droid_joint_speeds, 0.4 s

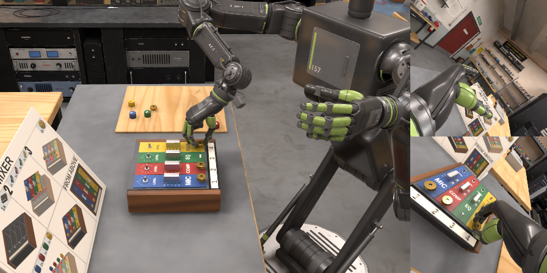R joints 99 34 -114 123 51 -84 117, 448 -132 90, 0 1 -100, 93 -37 -1, 16, tips 14 31 124, 24 61 125, 7 64 125, -9 40 59, -21 40 54. L joints 22 28 19 138 43 -62 92, 469 256 419, 63 -77 9, -76 -64 -13, 96, tips 15 12 123, 21 -106 124, 4 -106 125, -13 -107 122, -28 -104 102. Torso joints 455. Base. Camera 1007 709 782, -47 -69 -55, -83 56 2

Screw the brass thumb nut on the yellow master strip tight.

[-0.12, -0.29, 0.16, -0.31, 0.41, -0.53, 0.76, 0.99, 0.005, 0.001, 0.001, -0.001, 0.002, 0.000, -0.002, -0.002, -0.001, 0.000, 0.000, 0.000, 0.000, 0.001, -0.002, -0.01, 0.00, 0.00, 0.00, 0.00, 0.00, 0.00, 0.00, 0.000, 0.000, 0.000, 0.000, 0.000, 0.000, 0.000, 0.000, 0.000, 0.000, 0.000, 0.000, 0.000, 0.000, 0.000, 0.002, 0.000, 0.000, 0.000]
